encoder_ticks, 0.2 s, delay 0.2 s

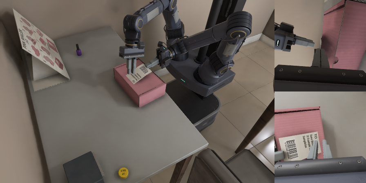R joints -43 47 -28 51 12 72 -67, 588 66 137, 26 30 -92, 97 -8 24, 13. L joints -13 22 31 133 -131 69 41, 480 57 114, 99 -2 -17, -17 0 -99, 0. Torso joints 265. Base. Camera 977 693 800, -38 -56 -74, -83 56 1
1554,2587,1732,2634,2187,2867,1291,13,1902,2300,2396,3557,556,2830,2515,0,265,0,0,2048

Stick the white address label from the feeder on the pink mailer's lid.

1558,2587,1742,2715,2186,2785,1276,13,1904,2321,2389,3566,536,2849,2535,12,265,0,0,2048
